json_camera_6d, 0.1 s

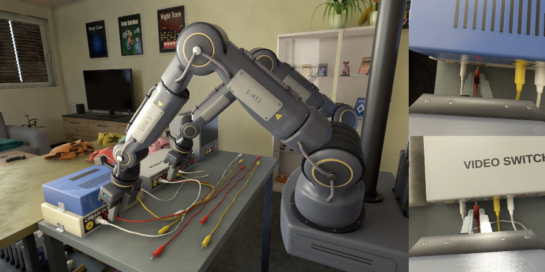R -127 156 940, -34 85 41, 48 -22 85, 11. L -260 229 705, -34 85 41, 47 -22 85, 11. Base. Camera 1180, -2 -97 -24
{"right": {"position": [-0.127, 0.156, 0.940], "rotation": [-0.813, -0.482, 0.327, 0.475, -0.224, 0.851], "gripper": 0.011}, "left": {"position": [-0.260, 0.229, 0.705], "rotation": [-0.814, -0.480, 0.327, 0.473, -0.221, 0.853], "gripper": 0.011}, "base": [0.000, 0.000, 0.000]}

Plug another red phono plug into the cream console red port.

{"right": {"position": [-0.133, 0.155, 0.943], "rotation": [-0.810, -0.490, 0.324, 0.475, -0.223, 0.851], "gripper": 0.000}, "left": {"position": [-0.266, 0.228, 0.708], "rotation": [-0.814, -0.480, 0.327, 0.473, -0.221, 0.853], "gripper": 0.000}, "base": [0.000, 0.000, 0.000]}
